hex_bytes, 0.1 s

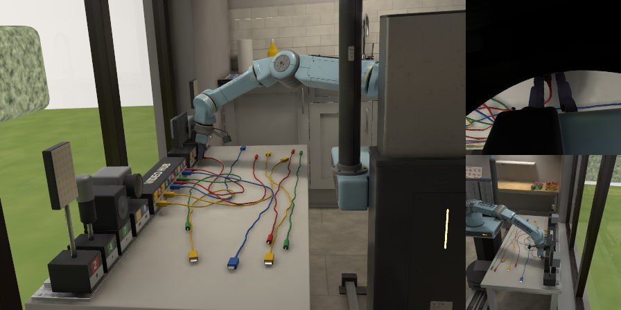R -142 429 1605, -21 98 4, 15 -1 99, 18. Base. Camera 469, -2 26 97, 100 6 0

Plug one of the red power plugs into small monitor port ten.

7FD8017BA800800800C3C800800800
